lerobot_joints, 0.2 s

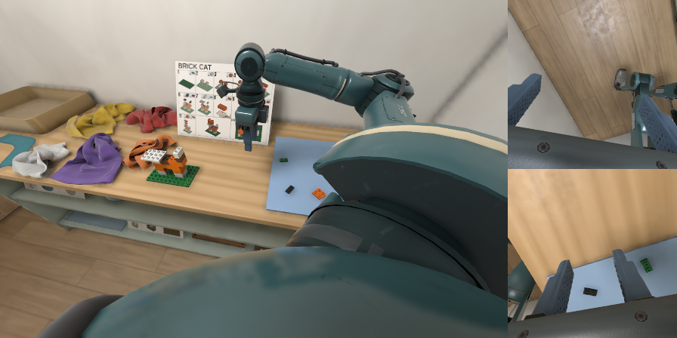R joints 81 73 -70 115 92 -101 12, 391 -336 149, 1 0 -100, 50 -87 0, 46. L joints 19 103 -5 107 106 -99 16, 336 469 225, 0 0 -100, 0 -100 0, 110. Torso joints 352. Base. Head -44 46. Camera 87 -56 460, 50 -48 -72, -69 -72 0
{"right_j1.pos": 81.0, "right_j2.pos": 72.9, "right_j3.pos": -69.8, "right_j4.pos": 115.3, "right_j5.pos": 92.4, "right_j6.pos": -101.2, "right_j7.pos": 12.2, "right_grip.pos": 41, "left_j1.pos": 18.7, "left_j2.pos": 103.3, "left_j3.pos": -5.1, "left_j4.pos": 107.2, "left_j5.pos": 106.4, "left_j6.pos": -99.4, "left_j7.pos": 15.8, "left_grip.pos": 100, "t1.pos": 351.8, "forward.pos": 0.0, "left.pos": 0.0, "turn_left.pos": 0.0, "pan.pos": -43.9, "tilt.pos": 46.2}

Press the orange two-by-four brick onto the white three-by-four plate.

{"right_j1.pos": 78.6, "right_j2.pos": 83.8, "right_j3.pos": -69.1, "right_j4.pos": 119.7, "right_j5.pos": 93.6, "right_j6.pos": -99.0, "right_j7.pos": 6.9, "right_grip.pos": 41, "left_j1.pos": 18.7, "left_j2.pos": 103.3, "left_j3.pos": -5.1, "left_j4.pos": 107.3, "left_j5.pos": 106.4, "left_j6.pos": -99.3, "left_j7.pos": 15.8, "left_grip.pos": 100, "t1.pos": 351.8, "forward.pos": 0.2, "left.pos": 0.1, "turn_left.pos": 0.0, "pan.pos": -43.8, "tilt.pos": 46.2}
